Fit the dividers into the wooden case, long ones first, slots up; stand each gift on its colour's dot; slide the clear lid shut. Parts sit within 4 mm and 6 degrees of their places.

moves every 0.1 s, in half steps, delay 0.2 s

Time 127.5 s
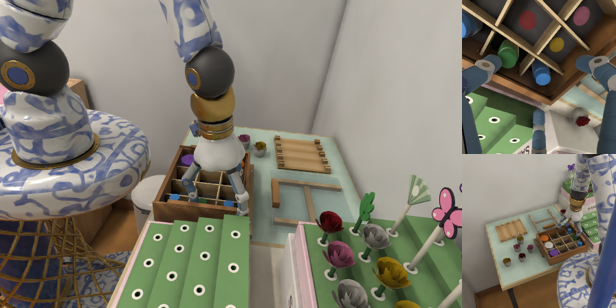C533 R502590354515599501599485506099t500442647i550529647m450529647e451462375

R500488500
R500478500
R498474500
R500476500
R500484498
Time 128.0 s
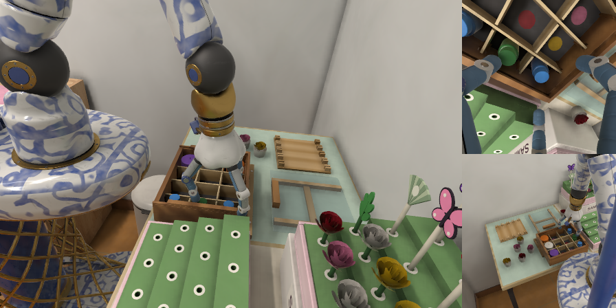C533 R502588354515599501599485506099t500442646i550529647m450529647e449461375

hold
hold
hold
hold
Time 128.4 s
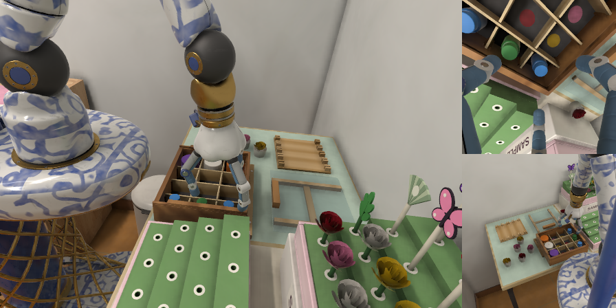C533 R502584354515599501599485506099t500442646i550529647m450529647e447460376

R508490515499500508500
R513484530499500516500
R517486535499500520500
R513494530499500520500
R507498517
